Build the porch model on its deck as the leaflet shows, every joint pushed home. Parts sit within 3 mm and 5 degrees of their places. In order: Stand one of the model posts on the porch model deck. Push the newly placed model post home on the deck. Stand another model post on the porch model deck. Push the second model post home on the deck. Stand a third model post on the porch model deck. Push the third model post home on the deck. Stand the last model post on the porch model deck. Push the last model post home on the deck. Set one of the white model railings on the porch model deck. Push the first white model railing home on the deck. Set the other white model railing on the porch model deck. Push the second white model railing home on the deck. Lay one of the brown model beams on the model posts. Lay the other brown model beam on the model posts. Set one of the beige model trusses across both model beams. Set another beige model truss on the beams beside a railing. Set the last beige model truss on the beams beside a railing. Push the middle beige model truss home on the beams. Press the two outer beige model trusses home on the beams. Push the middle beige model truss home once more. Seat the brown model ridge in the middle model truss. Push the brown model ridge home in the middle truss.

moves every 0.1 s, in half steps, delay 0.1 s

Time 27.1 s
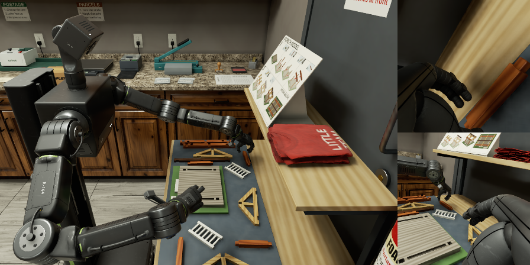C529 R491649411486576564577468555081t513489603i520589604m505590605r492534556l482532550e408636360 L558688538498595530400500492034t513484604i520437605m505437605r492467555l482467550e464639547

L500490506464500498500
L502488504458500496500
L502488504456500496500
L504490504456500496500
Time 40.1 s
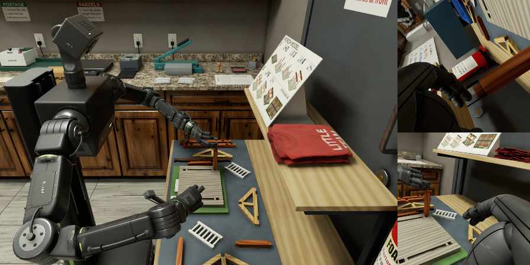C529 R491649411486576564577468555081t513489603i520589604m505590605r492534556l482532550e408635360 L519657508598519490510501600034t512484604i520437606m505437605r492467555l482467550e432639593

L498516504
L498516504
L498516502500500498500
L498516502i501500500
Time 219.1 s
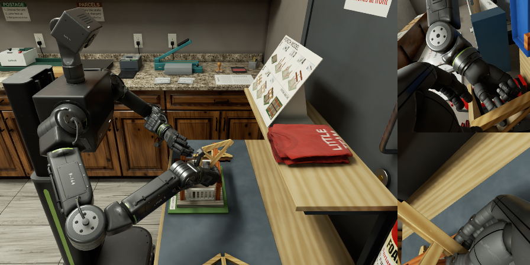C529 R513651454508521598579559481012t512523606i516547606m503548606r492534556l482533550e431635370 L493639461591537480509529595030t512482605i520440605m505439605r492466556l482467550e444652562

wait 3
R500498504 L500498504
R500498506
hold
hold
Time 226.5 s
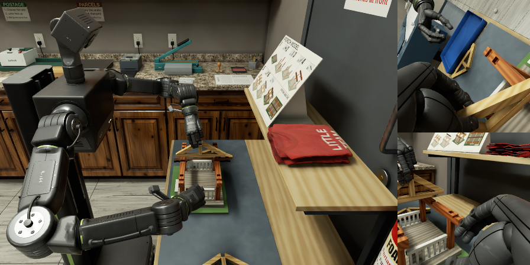C529 R492648412485574566580470552024t513521605i519558606m505558605r492534556l482533550e409624357 L497641479526597501499500600007t512470604i518451606m504450605r492466556l482467550e463618569

hold
hold
hold
hold
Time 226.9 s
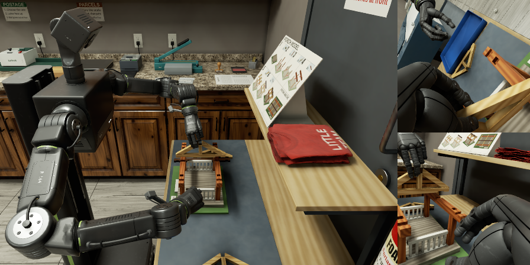C529 R492650411485576563576468556024t513521605i519558606m505558605r492534556l482533550e409624358 L497641479526597501499500600007t512470604i518451606m504450605r492466556l482467550e463618569

L498504504496498502500
L498510504492496504500
L498514504492494504500
L496512504492494504500
L496508502
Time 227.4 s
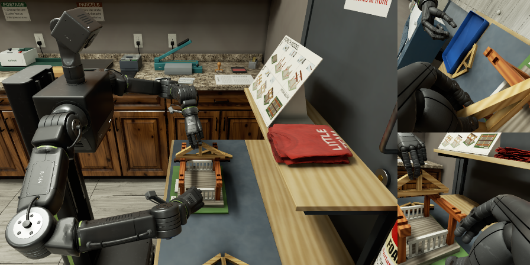C529 R492650411485576563577468556024t513521605i519558606m505558605r492534556l482533550e409624358 L497643479524597498497503600007t512470604i518451606m504450605r492466556l482467550e462620570

hold
L498500502
hold
hold
L498500502498500500500
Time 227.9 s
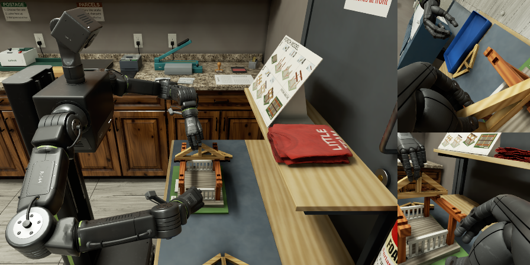C529 R492650411485576563577468556024t513521605i519558606m505558605r492534556l482533550e409624358 L497644479523597497495505600007t512470604i518451606m504450605r492466556l482467550e461620571

L498502502
L498504502498502500500
L500506502
L500508502
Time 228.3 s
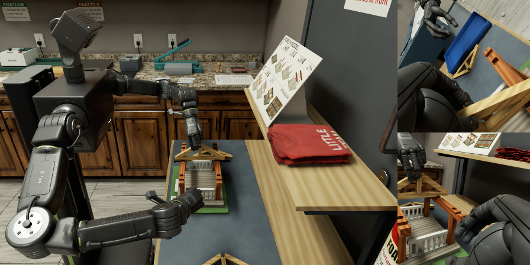C529 R492650411485576563577468556024t513521605i519558606m505558605r492534556l482533550e409624358 L497645479523597495496506600007t512470604i518451606m504450605r492466556l482467550e461621571

L498510502
L498512502
L498512502
L498514502
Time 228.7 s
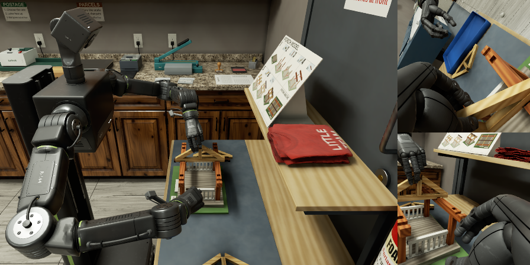C529 R492650411485576563577468556024t513521605i519558606m505558605r492534556l482533550e409624358 L497647479523597495496506600007t512470604i518451606m504450605r492466556l482467550e461622571

L498512502
L498510502
hold
hold
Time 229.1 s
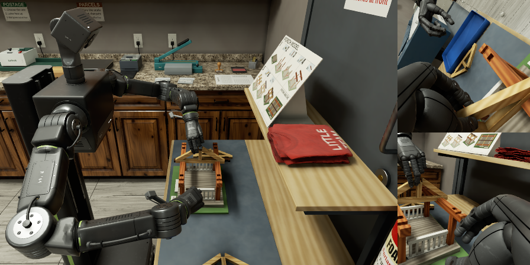C529 R492650411485576563577468556024t513521605i519558606m505558605r492534556l482533550e409624358 L497648479523597495496506600007t512470604i518451606m504450605r492466556l482467550e460623571

hold
R502502500494496496500t500499500i500501500m500501500 Lt500499500i500504499m500501500
R510510498484492494500 Lt501500500i500501500m500501500
R530526488474488490500 Lt500501500i500499500m500499500
R550544478466486486500m500501500 L498498502t500501500i499498500m500498500
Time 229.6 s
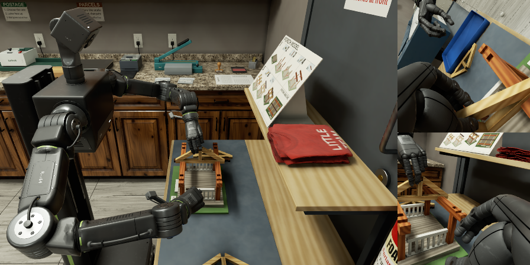C529 R493651410485579559574469560026t512520605i519558606m505558605r492534556l482533550e411625358 L497649479523597495496506600009t512472605i518450607m504449605r492466556l482467550e460623571

R568562470462484484500 L496484504t500501500i499497500m500497500
R578574464460484484500 L492470504498500502500t500502500i499497500m500497500
R584582460460484484500 L488458510494494506500t500508500i500490499m500492500
R588586458460484484500e592510548 L486454518488488510500t501509500i501491499m501492500
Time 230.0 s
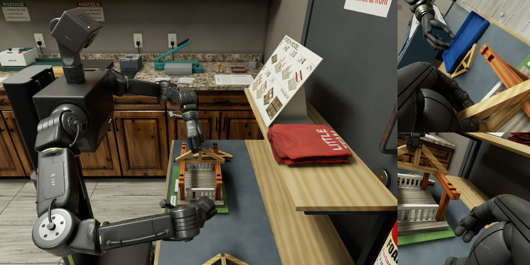C529 R503660405488590542567476570027t512520605i519559606m505559605r492534556l482533550e421630363 L497647479523597495496506600013t512473605i517448607m504447605r492466556l482467550e460622571

R588590460460484484500e594502552 L488458532484482516500i502493499m501495500
R586590460458484484500 L490466544480480520500
R578590462460484484500 L492478562478476524500
R570584466462486484500 L492486576476474524500i501500500
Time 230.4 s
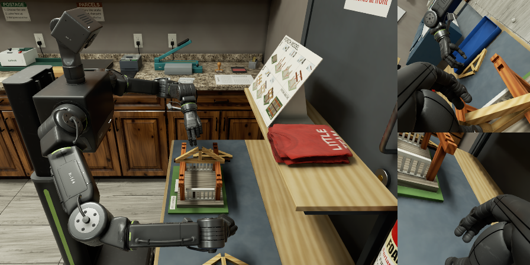C529 R518676397493598521558487581027t512520605i519559606m505559605r492534556l482533550e437632372 L495640483516598489487513598029t513481605i519439606m505440605r492466556l482467550e458621576

R550568476470490488500 L492494592474474526500
R530548486478494490500 L492498602474474526500
R512528492 L493504612474474526500
R504512496494498496500 L493508616476474524500
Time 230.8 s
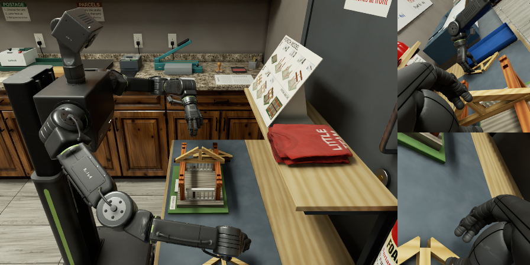C529 R529689392499600503551498586027t512520605i519559606m505559605r492534556l482533550e448633382 L493638497504597476469524592030t513482605i520439606m505440605r492466556l482467550e446622589

L493514620476474524500
L493518622476474526500
L493520620476472526500e408468552
L493522616476472526500e418464542
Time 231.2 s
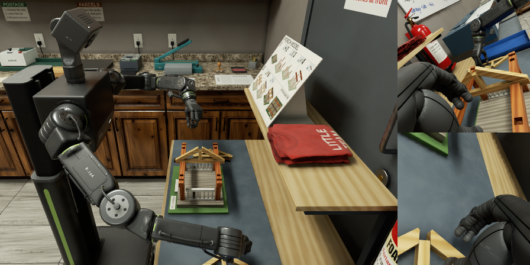C529 R530691391500600500550500586027t512520605i519559606m505559605r492534556l482533550e449633383 L492640519493591459449532580030t513482605i520439606m505440605r492466556l482467550e425618603

L493526608476474526500
L494528598476474524500
L496532586476474524500
L496532574478476522500
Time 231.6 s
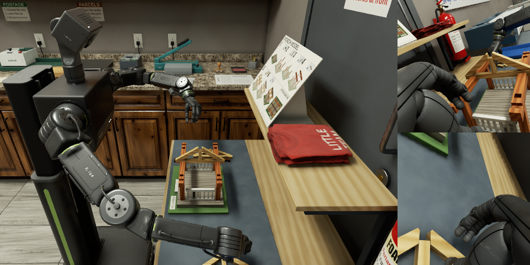C529 R529691392500600500550500586027t512520605i519559606m505559605r492534556l482533550e449633383 L491645537488583445432534565030t513482605i520439606m505440605r492466556l482467550e413613608

L496530556484482518500
L496526536490488512500
L496516518
L498508506
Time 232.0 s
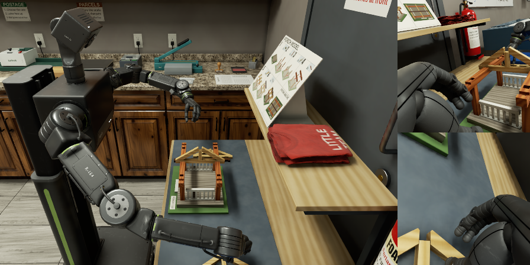C529 R529691392500600500550500586027t512520605i519559606m505559605r492534556l482533550e449633383 L491650546487576436423533555030t513482605i520439606m505440605r492466556l482467550e410612609

hold
hold
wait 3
L496498498
R498498498 L496498496
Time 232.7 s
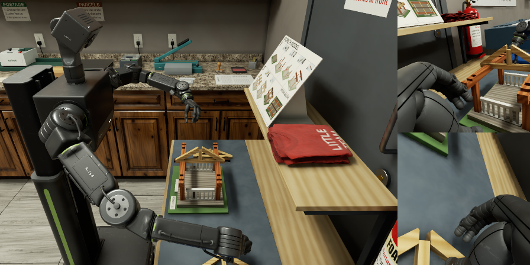C529 R530691392500600500550500586027t512520605i519559606m505559605r492534556l482533550e449633383 L491650546486575436422532554030t513482605i520439606m505440605r492466556l482467550e410612609

hold
hold
hold
R498506500
R498512500498502500500
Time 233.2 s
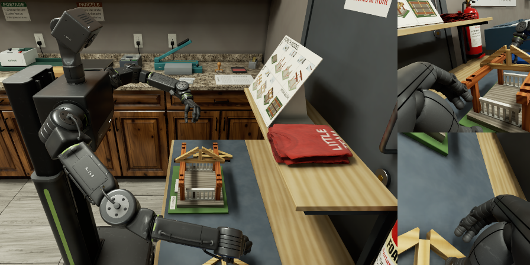C529 R530691391500600500550500586027t512520605i519559606m505559605r492534556l482533550e449633384 L490650546486576436422532554030t513482605i520439606m505440605r492466556l482467550e410612609

R496522500
R496526500
R496526500
R498520500
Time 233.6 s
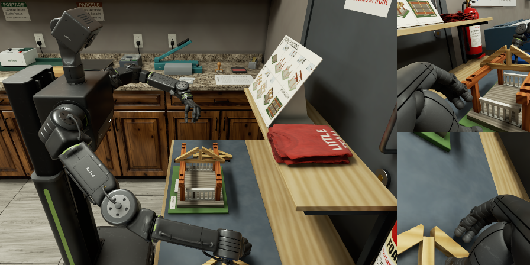C529 R529694391500600499551500586027t512520605i519559606m505559605r492534556l482533550e449634385 L490650546486576436422532554030t513482605i520439606m505440605r492466556l482467550e410612609

hold
hold
Ri501501500
hold
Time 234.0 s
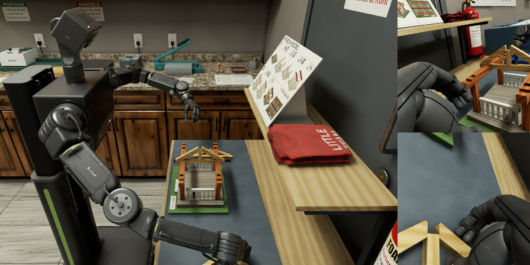C529 R529696391500600499551500586027t513520605i520558605m505559605r492534556l482533550e450634386 L490650546487575436422532554030t513482605i520439606m505440605r492466556l482467550e410612609

hold
Rt501513499i498493500m497491500
Rt501514499
hold
Rt501507500i499496500
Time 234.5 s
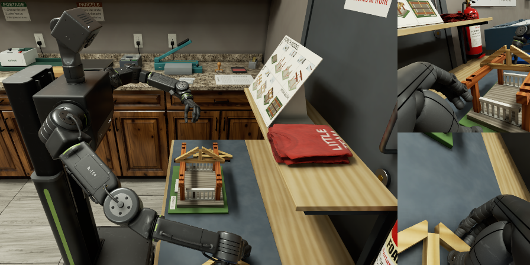C529 R530696392500600500551500586013t513528605i519555606m503553606r492534556l482533550e450634386 L490650546487575436422532554030t513482605i520439606m505440605r492466556l482467550e410612609

Rt501507499i499499500
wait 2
Rt500506498
Ri500500501
hold
Ri500501500
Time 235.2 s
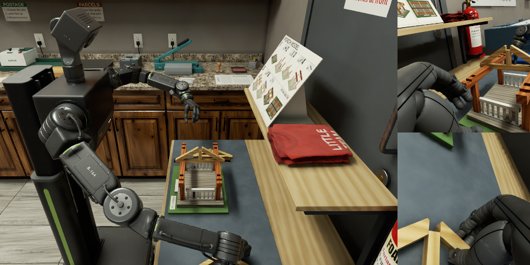C529 R529696391500600500551500586013t513529605i518555607m502554606r492534556l482533550e450634386 L490650546487575436422532554030t513482605i520439606m505440605r492466556l482467550e410612609

hold
Rt499506499i500502500m501496499
hold
R498502498
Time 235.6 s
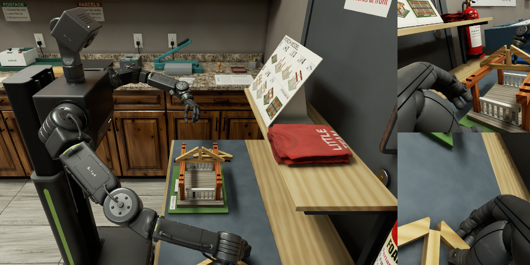C529 R529696391500600500551500586013t513529605i518556606m503554606r492534556l482533550e450634386 L490650546487575436422532554030t513482605i520439606m505440605r492466556l482467550e410612609

R498498500m500496499
R498486500i500502501
R498472500
R496462500i499494499
R496464500t498505498
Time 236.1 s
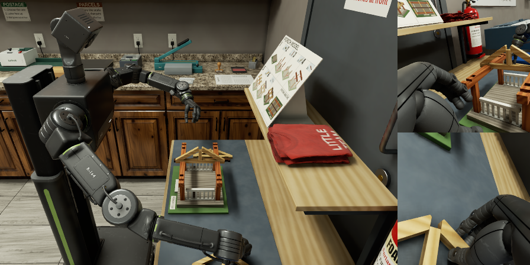C529 R530692391500600499551501586013t513530605i518557607m502554607r492534556l482533550e449633384 L491650546486575436422532554030t513482605i520439606m505440605r492466556l482467550e410612609

R496474500
hold
R498492500
R498496500
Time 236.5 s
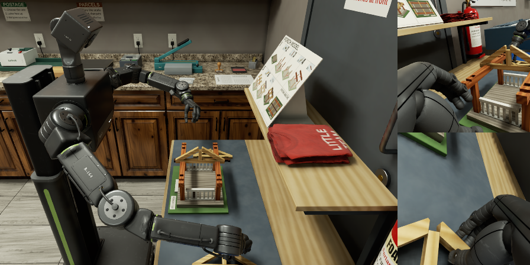C529 R529689391500600499551501586013t512529605i517555607m502553606r492534556l482533550e448633383 L490650546486576436422532554030t513482605i520439606m505440605r492466556l482467550e410612609

hold
hold
R496484514506500500500 L498496496502502492500
R494466530512498498500 L498494492504504484500
R492440552522496496500 L498488478506508472500
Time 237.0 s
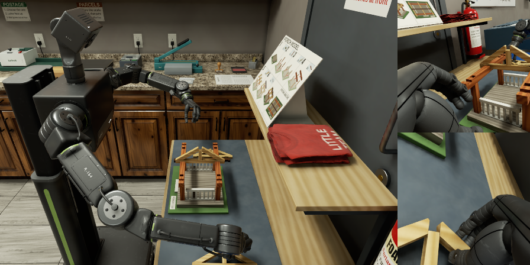C529 R529687393500600502551498586013t512529605i517555607m502553606r492534556l482533550e447633382 L491650545489577437424534555030t513482605i520439606m505440605r492466556l482467550e410611609

R490422568530494494500 L498480464506510464500
R488410580538494492500 L500472446508510458500
R488406586540492492500e486504490 L502466432508510456500
R488404588540492494500e490502494 L504460418510512456500
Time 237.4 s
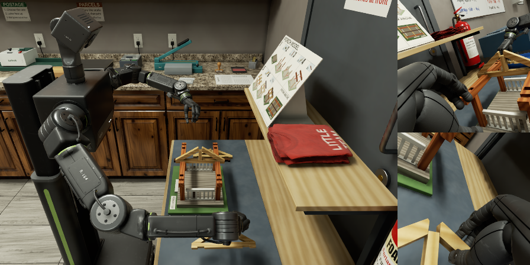C529 R528673407504598521547480586013t512529605i517555607m502553606r492534556l482533550e444634379 L492646538503581441437548561030t513482605i520439606m505440605r492466556l482467550e410612609

R488404588538492494500 L506456406510512456500
R488404590538494494500 L508452396510512456500
R488404592536494494500 L509448390508510456500e558526478
R488404592536494494500 L511446384508510458500e570524472
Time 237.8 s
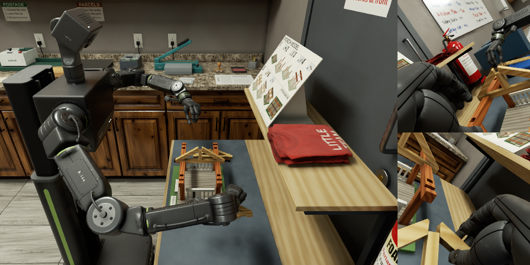C529 R526656423506591542543460581013t512529605i517554607m502553606r492534556l482533550e443635379 L494639521520581445455557569030t513482605i520439606m505440605r492466556l482467550e417617606

R488404592536494494500 L511444382508512458500e582520464
R488406592538494494500 L511444380508512456500
R488408592538494492500 L513446380508512456500
R488412590540492492500 L513448382508510456500
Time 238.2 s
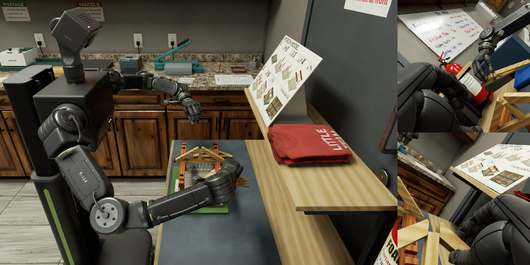C529 R525640439508580560538442572013t512529605i517554607m502553606r492534556l482533550e444637382 L497629501536577447475562574030t513482605i520439606m505440605r492466556l482467550e431621599

R488416588540492492500 L513452384508510456500
R488424584538494494500 L513458392508510456500
R488432578534494494500e518518538 L512464400508510456500
R490450562524496496500 L514470410508510458500
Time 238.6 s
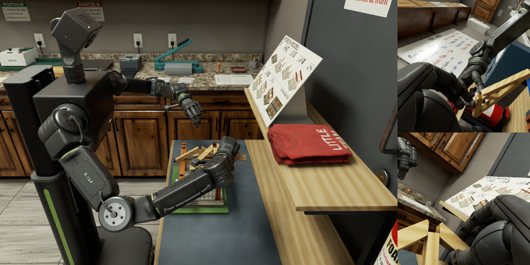C529 R523626454508565576533426559013t511529605i517554607m502553606r492534556l482533550e447641388 L500622482552568448497562578030t513482605i520439606m505440605r492466556l482467550e446626587

R492468546 L514476420508510460500
L512484438506508470500
R496494512 L510492456504504480500
L506496476502502490500
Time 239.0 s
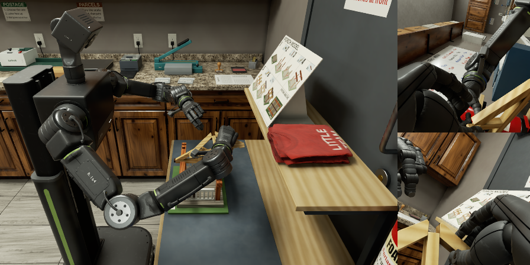C529 R522622460508560580532423555013t511529605i517554607m502553606r492534556l482533550e448641391 L503618470561559448512558581030t513482605i520439606m505440605r492466556l482467550e454628577

hold
hold
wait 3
L498500502
L498500504
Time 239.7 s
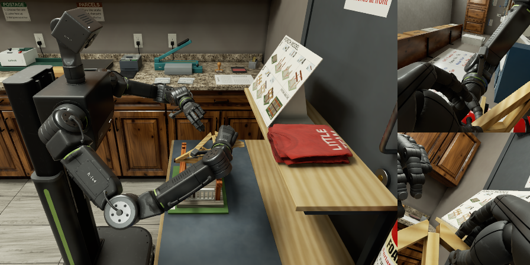C529 R522622460508560580532423555013t511529605i517554607m502553606r492534556l482533550e448641391 L503618469562559448513557581030t513482605i520439606m505440605r492466556l482467550e455628576

hold
hold
hold
L500504494500498498500
L504508490500496496500
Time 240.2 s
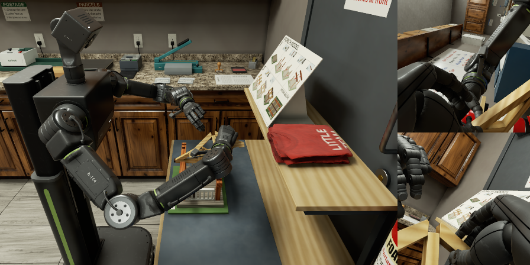C529 R522622460508560580532423555013t511529605i517554607m502553606r492534556l482533550e448641391 L503618469562559448513557581030t513482605i520439606m505440605r492466556l482467550e454628576

L508516484498496496500
L514518480498496496500
L516520480498496498500
L516518480
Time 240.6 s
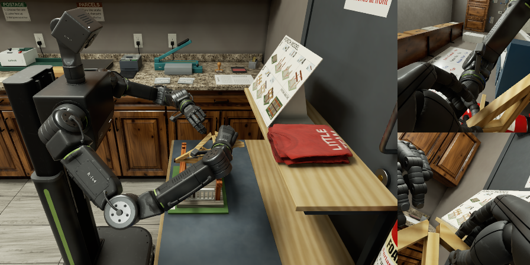C529 R522622460508560580532423555013t511529605i517554607m502553606r492534556l482533550e448641391 L506621466565557449513558581030t513482605i520439606m505440605r492466556l482467550e455632573

L514516484500498498500
L510512490
L506506496
hold
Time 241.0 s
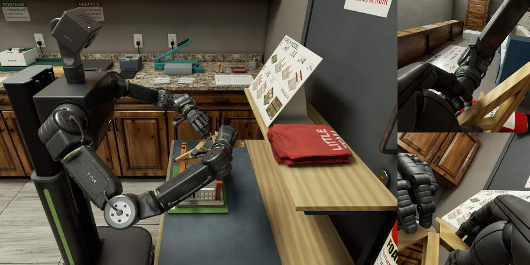C529 R522622460508560580532423555013t511529605i517554607m502553606r492534556l482533550e448641391 L508624464566556450512558581030t513482605i520439606m505440605r492466556l482467550e456633570

hold
hold
Lt501487500i498507501m498508501
hold
Li499507500m499509500
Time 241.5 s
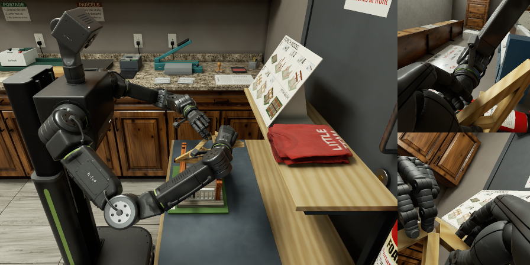C529 R522622460508560580532423555013t511529605i517554607m502553606r492534556l482533550e448641391 L509624464566556450513558581021t513477605i519442606m504443606r492466556l482467550e456633570

Li499510499m500506499
hold
Lt500498499m500506499
Lt500495499i500508498m500507499
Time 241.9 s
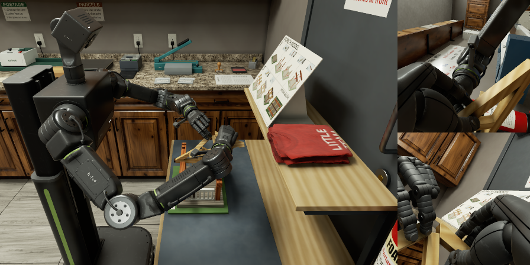C529 R522622460508560580532423555013t511529605i517554607m502553606r492534556l482533550e448641391 L509624464566556450513558581009t513472605i518450606m503449606r492466556l482467550e456633570

Lt500493497m501507498
L498500500t500489497
Lt500486495i499506498m501504497
Lt500483495m500503497
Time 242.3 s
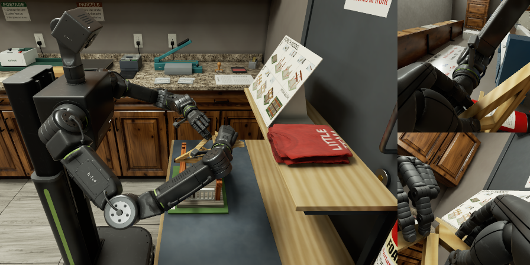C529 R522622460508560580532423555013t511529605i517554607m502553606r492534556l482533550e448641391 L509624464566556450513558581008t513473605i518453606m504452606r492466556l482467550e456633570

hold
hold
Rt500503499i500498499m500498499 Lt498497499m499501500
Rt501500500i500501500m500499500 Lt498496499
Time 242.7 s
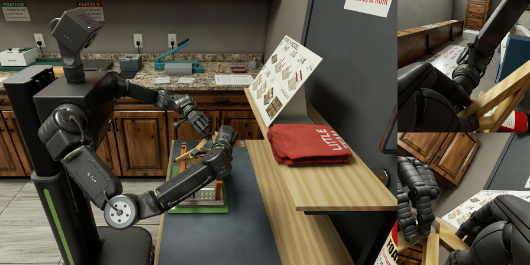C529 R522622460508560580532423555013t511528605i517554607m502553606r492534556l482533550e448641391 L509624464566556450513558581007t513471605i518451606m504450605r492466556l482467550e456633570

Rt500499500m500501500 Lt498495499m499502500
Rt500499500i500502500m500502500 Lt499491498m500503500
Rt500498500i499503500m500503500 Lt500488497m501504499
Rt500497500i499503500m499503500 Lt501485495
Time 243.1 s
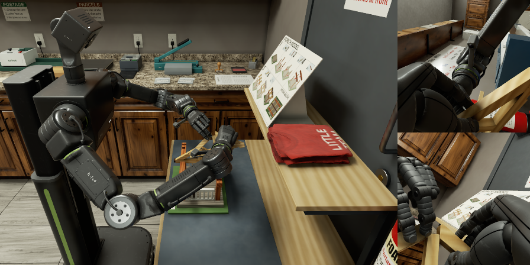C529 R522622460508560580532423555016t511526605i517556606m502555606r492534556l482533550e448641391 L509624464566556450512558581008t511472605i518452606m503450606r492466556l482467550e456633570

Rt501493499i501505499m501506499
Rt501495499i502502499m502503499
Rt501497499i503500499m503501499
hold
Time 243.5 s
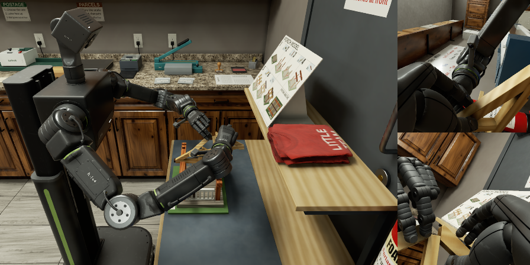C529 R522622460508560580532423555026t512521605i518559606m503559606r492534556l482533550e448641391 L509624464566556450512558581007t511471605i518451606m503449607r492466556l482467550e456633570

Rm502499500
Ri501499500m501499500
R498494494
R496484482
R488482462 L496490504504500502500
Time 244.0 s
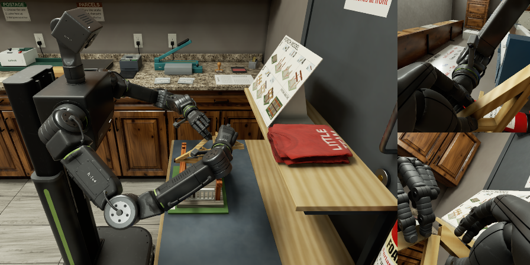C529 R522622460508560580532423555025t512521604i520558605m505558605r492534556l482533550e448641390 L509624464566556450512558581007t511470605i518451606m503449607r492466556l482467550e456633570

R474490440498502502500 L494474508510498504500
R460508424496504508500 L490464526520498508500
R448526414494506514500 L482464552530496510500
R440540410492508520500e424494430 L476478578538496514500
